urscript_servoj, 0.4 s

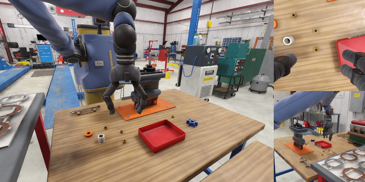R joints 125 24 -123 97 -69 29 87, 801 -120 150, 0 0 -100, 30 95 0, 82, tips 0 -53 177, 15 51 178, -15 51 178. Torso joints 443. Camera 1212 -310 384, -81 48 -33, 50 87 2
servoj([2.1832, 0.4172, -2.1448, 1.6955, -1.2095, 0.5060, 1.5118])
rq_move(118)
set_thumb([0.000, -0.053, 0.177])
set_index([0.015, 0.051, 0.178])
set_middle([-0.015, 0.051, 0.178])
set_torso([0.443])

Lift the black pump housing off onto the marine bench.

servoj([2.3047, 0.3579, -2.1173, 1.7247, -1.2276, 0.6383, 1.1306])
rq_move(114)
set_thumb([0.000, -0.054, 0.177])
set_index([0.015, 0.053, 0.178])
set_middle([-0.015, 0.053, 0.178])
